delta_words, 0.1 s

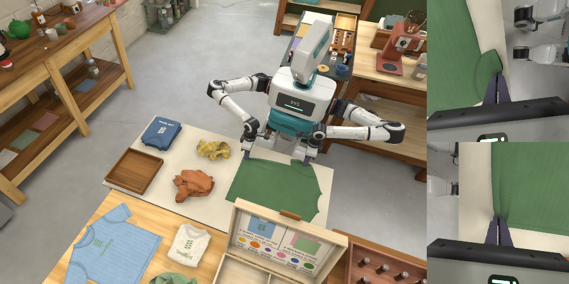R 187 1202 904, 0 100 0, -37 0 -93, 4. L 506 1202 860, 0 100 0, 37 0 93, 4. Base. Camera 2018, 0 76 64, 100 0 0

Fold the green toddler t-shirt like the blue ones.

R right 5 up 2 away 13 tipaway 0 open 1 L right 5 up 1 away 12 tipaway 0 open 1
